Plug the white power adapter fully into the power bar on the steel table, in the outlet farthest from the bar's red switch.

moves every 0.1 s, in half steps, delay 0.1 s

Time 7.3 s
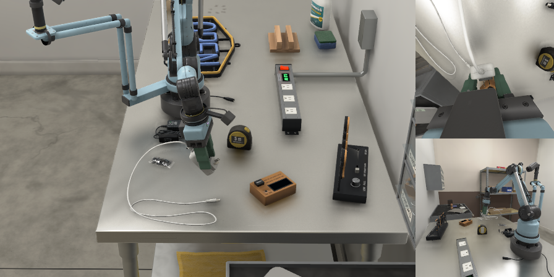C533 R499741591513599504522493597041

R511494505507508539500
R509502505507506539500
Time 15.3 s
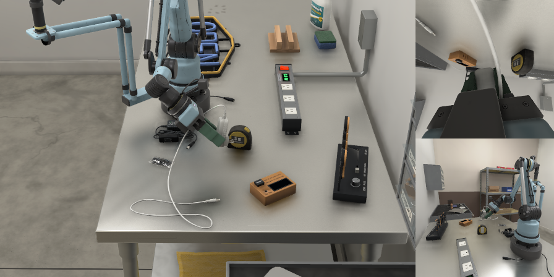C533 R510738617571570490485529594040

R550470558482466515500
R552472557482466513500
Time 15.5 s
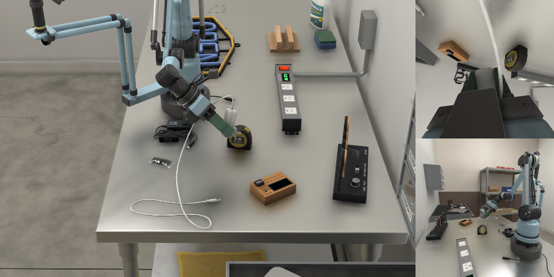C533 R514735622568573493472534590040

R552476557480466513500
R552478555480466513500
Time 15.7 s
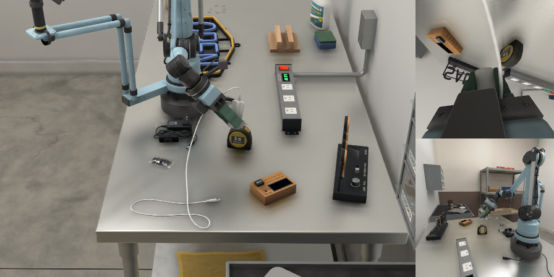C533 R520733628565576496460538584040

R555482559480464513500
R555484559481466511500
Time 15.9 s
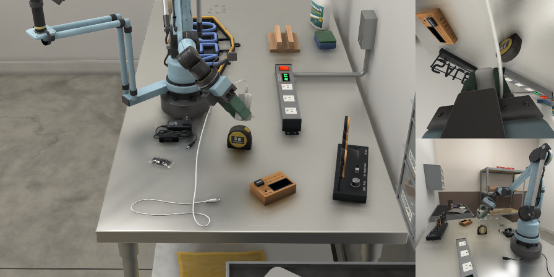C533 R525731634561579498449541575040

R555486559481466511500
R554490557479466509500
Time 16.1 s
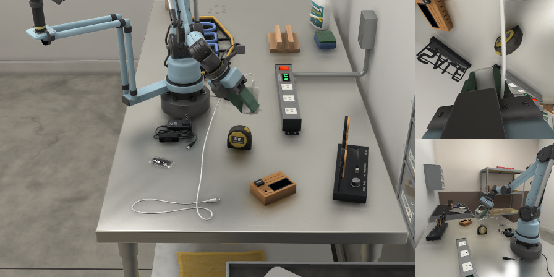C533 R530729640558581500439544566040

R557494559479464509500
R557496559479464507500
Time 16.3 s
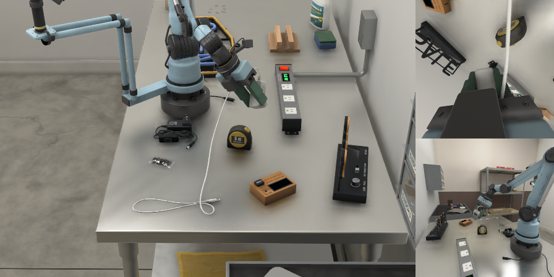C533 R536728646555584500430546554040

R557498559479464507500
R557500559478466505500
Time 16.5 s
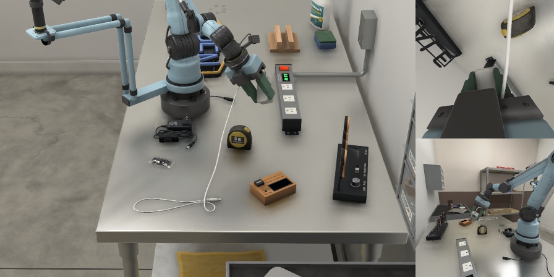C533 R542728651552585501422547541040

R557502559478466505500
R557506559478464505500
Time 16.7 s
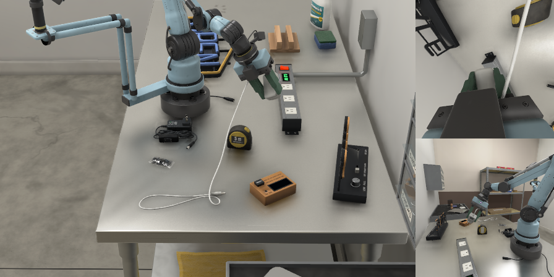C533 R547728657550586500417548528040

R556508557478464503500
R554510553478464501500
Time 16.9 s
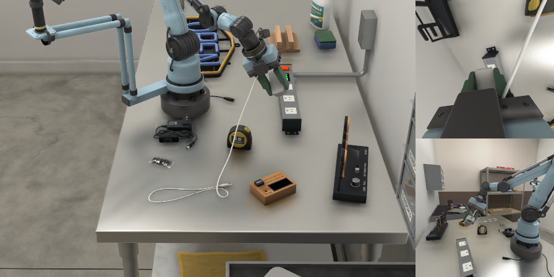C533 R553729663549587500413548514040

R549510548478464501500
R535508536480464501500
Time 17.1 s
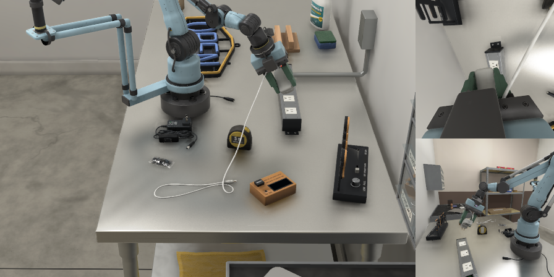C533 R558730668548588499412548499040

R523506523480462501500
R512502511474452500500
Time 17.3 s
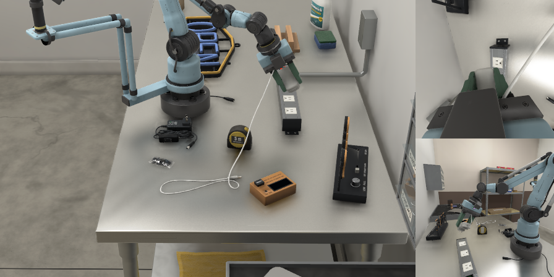C533 R562731672548588499413547485040

R505500503466440501500
R500500500456422502500
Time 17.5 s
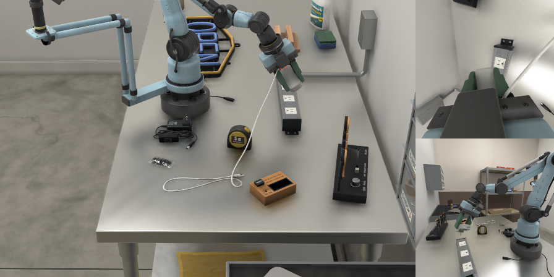C533 R563731673549587498418545465040

R500500500450410503500
R500500500448404501500
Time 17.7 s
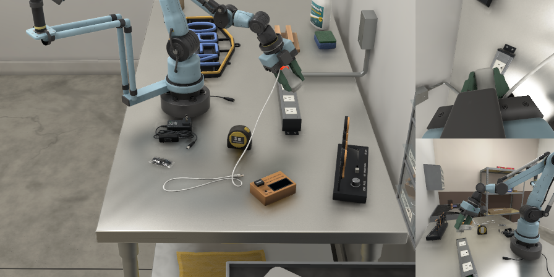C533 R563731673548588498431537437040

R500500500448404501500
R498500500452412503500
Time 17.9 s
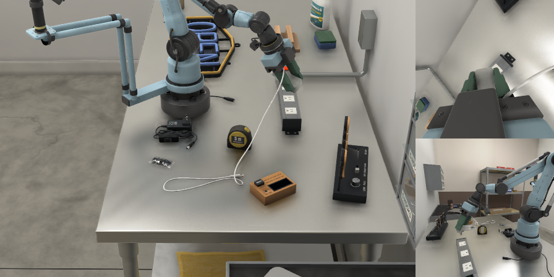C533 R563731673549587498456523413040

R500500500460428501500
R500500500474456502500
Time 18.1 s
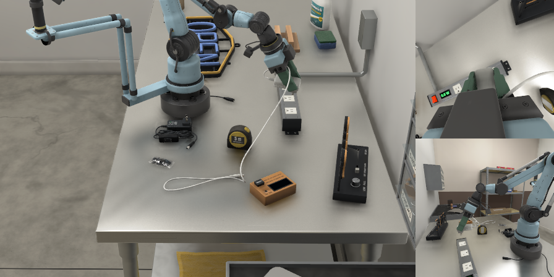C533 R563731673548588498483507402040

R500500500490482499500
hold
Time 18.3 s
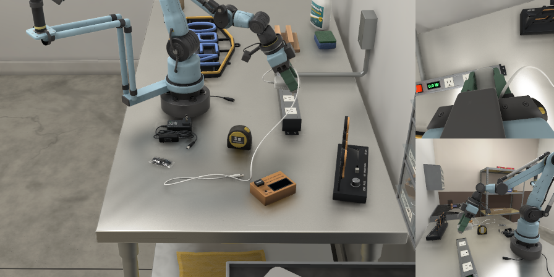C533 R563731673548588498496500400040

hold
hold
